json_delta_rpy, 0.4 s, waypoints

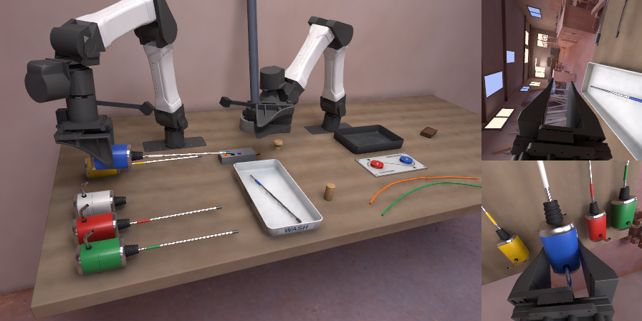R 329 -488 127, 16 -2 -99, 98 -9 16, 51. L 341 -138 168, 95 -31 -9, -8 5 -100, 30. Camera 1017 -463 520, -79 33 -51, 34 94 7

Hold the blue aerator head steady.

{"right": {"position": {"x": -42.8, "y": -69.9, "z": -28.5}, "rotation": {"roll": 0.7, "pitch": 7.8, "yaw": 8.1}, "grip": 0.61}, "left": {"position": {"x": -2.2, "y": 51.9, "z": 6.0}, "rotation": {"roll": -0.2, "pitch": -0.1, "yaw": 0.1}}}
